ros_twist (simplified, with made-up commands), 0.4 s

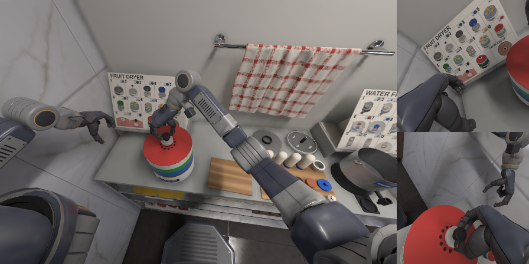R 445 172 1065, 0 0 -100, -41 91 0, 26, tips 15 27 124, 24 68 126, 6 68 125, -10 40 61, -21 39 55. L 428 414 1073, 0 0 -100, -100 -7 0, 69, tips 15 -5 124, 24 -88 125, 6 -89 125, -10 -40 66, -21 -39 59. Base. Head 5 50. Camera 110 10 1501, 64 6 -77, 9 -100 0

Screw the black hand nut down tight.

right_twist: {linear: {x: -0.002, y: 0.001, z: 0.000}, angular: {x: -0.01, y: 0.00, z: -1.90}}
right_gripper: {position: 0.012}
right_thumb: {thumb_x: -0.002, thumb_y: -0.001, thumb_z: 0.001}
right_index: {index_x: 0.000, index_y: 0.000, index_z: 0.000}
right_middle: {middle_x: 0.000, middle_y: 0.000, middle_z: 0.000}
right_ring: {ring_x: 0.000, ring_y: 0.002, ring_z: -0.006}
right_little: {little_x: -0.003, little_y: 0.003, little_z: -0.007}
left_twist: {linear: {x: 0.000, y: 0.000, z: 0.000}, angular: {x: 0.00, y: 0.00, z: 0.00}}
left_gripper: {position: 0.069}
left_thumb: {thumb_x: 0.000, thumb_y: 0.000, thumb_z: 0.000}
left_index: {index_x: 0.000, index_y: 0.000, index_z: 0.000}
left_middle: {middle_x: 0.000, middle_y: 0.000, middle_z: 0.000}
left_ring: {ring_x: 0.000, ring_y: 0.000, ring_z: 0.000}
left_little: {little_x: 0.000, little_y: 0.000, little_z: 0.000}
cmd_vel: {linear: {x: 0.000, y: 0.000}, angular: {z: 0.000}}
head: {pan: 0.00, tilt: 0.00}
